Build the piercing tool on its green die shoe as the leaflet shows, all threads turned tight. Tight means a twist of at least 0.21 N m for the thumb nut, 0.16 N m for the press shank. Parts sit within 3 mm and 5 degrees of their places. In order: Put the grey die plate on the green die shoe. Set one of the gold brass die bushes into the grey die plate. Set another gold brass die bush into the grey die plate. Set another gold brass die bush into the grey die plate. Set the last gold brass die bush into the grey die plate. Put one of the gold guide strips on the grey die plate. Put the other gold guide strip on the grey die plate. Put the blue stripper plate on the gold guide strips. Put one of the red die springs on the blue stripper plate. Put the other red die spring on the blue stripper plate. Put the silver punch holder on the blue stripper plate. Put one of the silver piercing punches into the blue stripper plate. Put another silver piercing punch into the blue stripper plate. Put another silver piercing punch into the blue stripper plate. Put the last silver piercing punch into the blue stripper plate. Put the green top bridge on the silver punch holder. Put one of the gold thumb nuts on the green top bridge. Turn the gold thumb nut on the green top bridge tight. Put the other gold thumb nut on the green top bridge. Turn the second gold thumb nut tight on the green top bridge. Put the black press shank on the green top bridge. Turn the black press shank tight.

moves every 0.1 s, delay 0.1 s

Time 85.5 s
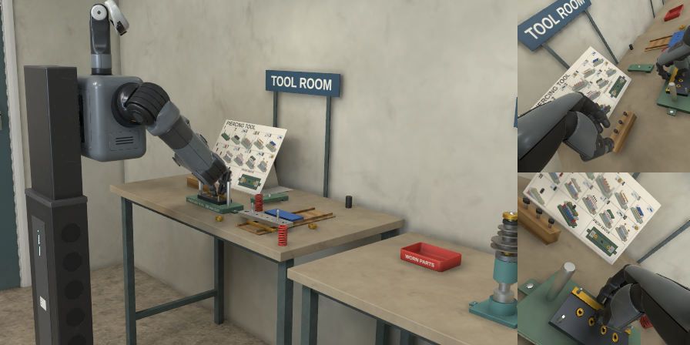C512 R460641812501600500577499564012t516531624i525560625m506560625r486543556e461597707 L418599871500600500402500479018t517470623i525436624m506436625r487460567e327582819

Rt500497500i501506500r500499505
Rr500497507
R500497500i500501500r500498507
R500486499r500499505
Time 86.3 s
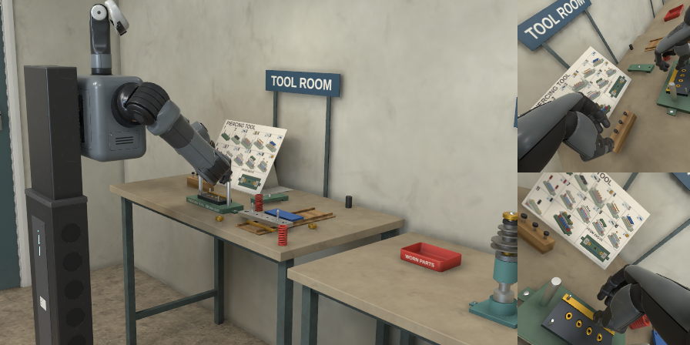C512 R461627810501600500577499564018t517529624i525564625m506564625r487540566e464595707 L418599871500600500402500479018t517470623i525436624m506436625r487460567e327582819

R518471460500500499500e517501468
R522485453e515504458
R523496450e512505451
R523503449500500500500e509504446
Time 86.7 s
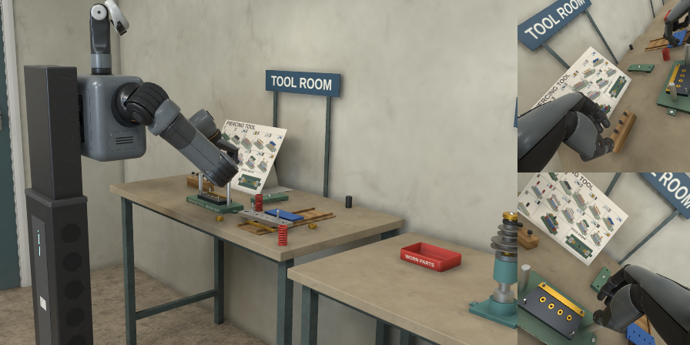C512 R470617792502600501577498563018t517530624i525564625m506564625r487540566e471595694 L418599871500600500402500479018t517470623i525436624m506436625r487460567e327582819

R524505449
R524506449500500499500
R523506449
R523506449
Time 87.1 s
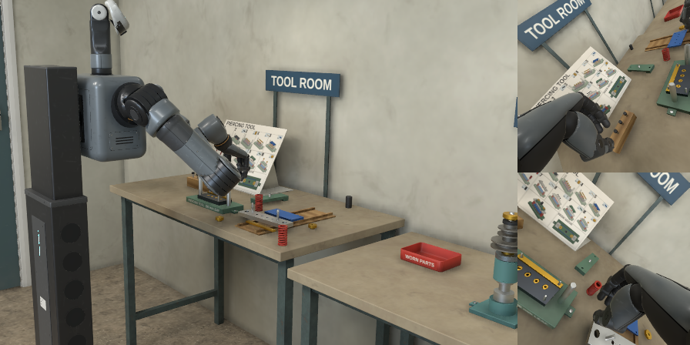C512 R480619770503600502577496564018t517530624i525564625m506564625r487540566e473595669 L419599871500600500402500479018t517470623i525436624m506436625r487460567e327582819

R523506450e495483442
R523505450500500499500
R523505450
R523508450
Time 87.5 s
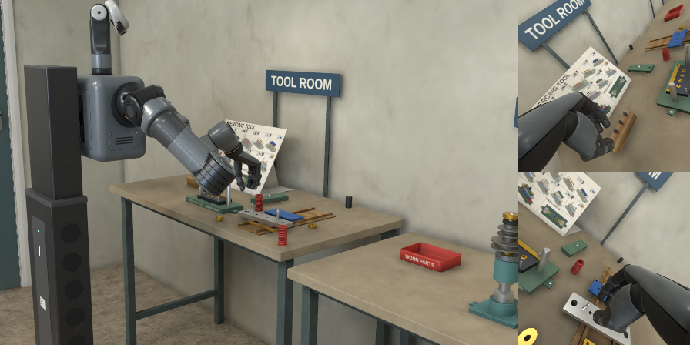C512 R491621748504600503577496563018t517530624i525564625m506564625r487540566e470589644 L419599871500600500402500479018t517470623i525436624m506436625r487460567e327582819

R522512453500500499500
R518524462
R513534472
R508533484e488501490
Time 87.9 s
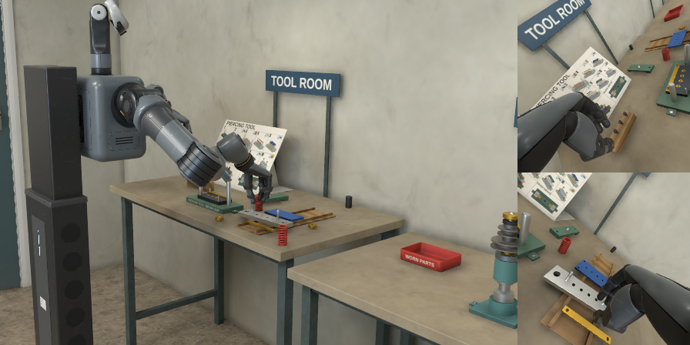C512 R499629729504600503577495564018t517530624i525564625m506564625r487540566e462578624 L418599871500600500402500479018t517470623i525436624m506436625r487460567e327582819

R504524494e494505498
R501514499e497505501
R499506500
R500502500501500500500
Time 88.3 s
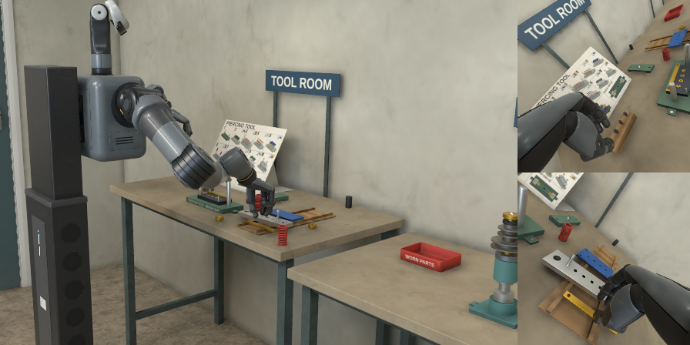C512 R501638726504600503577495563018t517530624i525564625m506564625r487540566e459579622 L419599871500600500402500479018t517470623i525436624m506436625r487460567e327582819

hold
hold
hold
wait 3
R498508504
